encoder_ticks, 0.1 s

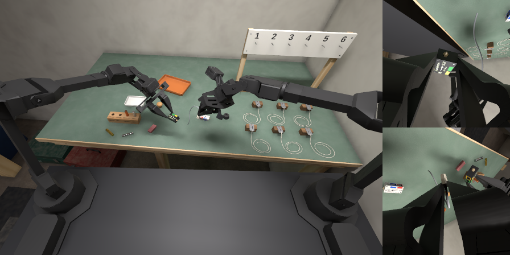R joints 56 8 93 19 44 16, 309 -19 173, 14 61 -78, -54 71 45, 5. L joints 33 16 95 54 74 -121, 333 102 138, -38 -68 -63, 74 -63 23, 24. Camera -131 2 640, 62 2 -78, 3 -100 0
2685,2136,3110,2262,2545,2231,5,2427,2226,3130,2658,2891,670,24

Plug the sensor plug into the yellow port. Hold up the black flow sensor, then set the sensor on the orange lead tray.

2659,2135,3095,2344,2513,2328,1,2419,2246,3099,2704,2928,575,20
